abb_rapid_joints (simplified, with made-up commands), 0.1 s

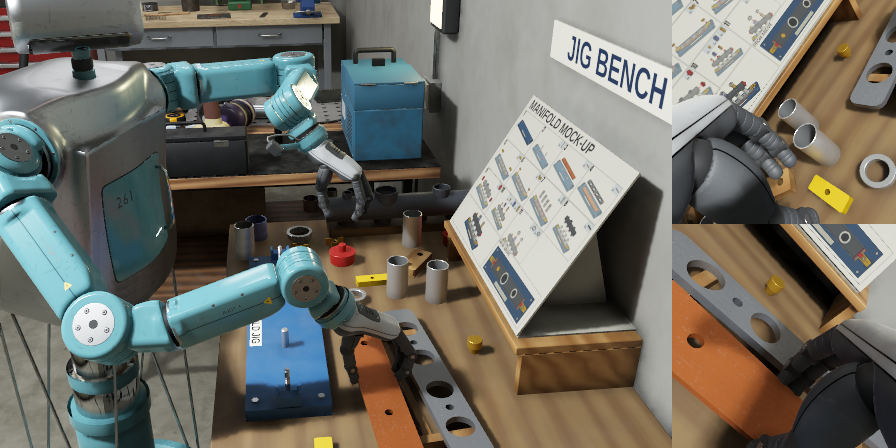R joints 54 26 -36 78 44 -68 1, 632 -189 40, 3 2 -100, 90 43 3, 51, tips 15 14 125, 20 80 125, 4 80 125. L joints 98 40 -89 120 54 -85 82, 498 127 160, 1 0 -100, -100 -1 -1, 39, tips 15 -20 124, 21 -74 125, 4 -74 125. Torso joints 307. Base. Camera 809 -1063 713, -24 87 -43, 97 26 -1
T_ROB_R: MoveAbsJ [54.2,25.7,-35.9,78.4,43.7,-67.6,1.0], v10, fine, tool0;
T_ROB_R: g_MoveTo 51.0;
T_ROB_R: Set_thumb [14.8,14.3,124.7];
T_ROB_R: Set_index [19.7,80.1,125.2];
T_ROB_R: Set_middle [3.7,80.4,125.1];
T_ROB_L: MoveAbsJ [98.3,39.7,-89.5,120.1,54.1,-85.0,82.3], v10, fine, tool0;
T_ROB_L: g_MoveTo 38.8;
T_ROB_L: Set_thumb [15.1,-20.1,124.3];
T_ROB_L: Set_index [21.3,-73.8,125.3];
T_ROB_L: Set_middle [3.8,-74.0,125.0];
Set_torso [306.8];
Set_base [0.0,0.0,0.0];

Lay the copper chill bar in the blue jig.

T_ROB_R: MoveAbsJ [54.4,25.8,-35.9,78.9,43.7,-68.1,1.3], v60, fine, tool0;
T_ROB_R: g_MoveTo 36.0;
T_ROB_R: Set_thumb [20.1,66.6,103.3];
T_ROB_R: Set_index [19.9,43.8,114.2];
T_ROB_R: Set_middle [4.9,59.3,119.0];
T_ROB_L: MoveAbsJ [98.3,39.8,-89.5,120.3,54.0,-85.0,82.4], v10, fine, tool0;
T_ROB_L: g_MoveTo 39.2;
T_ROB_L: Set_thumb [14.7,-19.5,124.3];
T_ROB_L: Set_index [21.3,-73.9,125.2];
T_ROB_L: Set_middle [3.8,-74.1,125.0];
Set_base [0.0,0.1,0.0];
